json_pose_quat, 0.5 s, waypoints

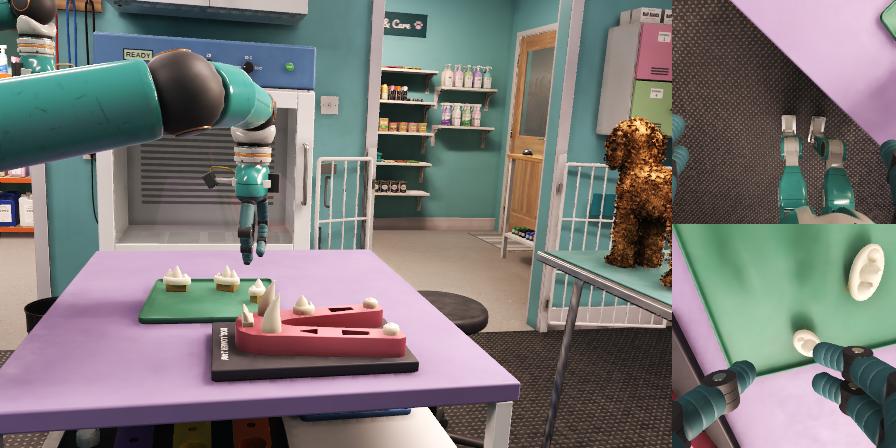R 617 -231 102, 0 0 -100, 81 58 0, 38, tips 0 -28 146, 12 27 146, -12 27 147. L 455 154 266, 0 0 -100, 0 -100 0, 126, tips 0 75 145, 12 -74 147, -12 -74 147. Camera -52 -933 332, 77 61 -18, 62 -78 4
{"right": {"position": [0.617, -0.231, 0.102], "rotation": [0.002, -0.456, -0.890, 0.001], "gripper": 0.038, "thumb": [0.000, -0.028, 0.146], "index": [0.012, 0.027, 0.146], "middle": [-0.012, 0.027, 0.147]}, "left": {"position": [0.455, 0.154, 0.266], "rotation": [0.000, -1.000, -0.001, 0.000], "gripper": 0.126, "thumb": [0.000, 0.075, 0.145], "index": [0.012, -0.074, 0.147], "middle": [-0.012, -0.074, 0.147]}}

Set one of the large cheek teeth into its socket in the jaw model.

{"right": {"position": [0.647, -0.137, 0.073], "rotation": [0.004, -0.541, -0.841, -0.003], "index": [0.012, 0.027, 0.147], "middle": [-0.012, 0.027, 0.146]}, "left": {"position": [0.455, 0.154, 0.267]}}
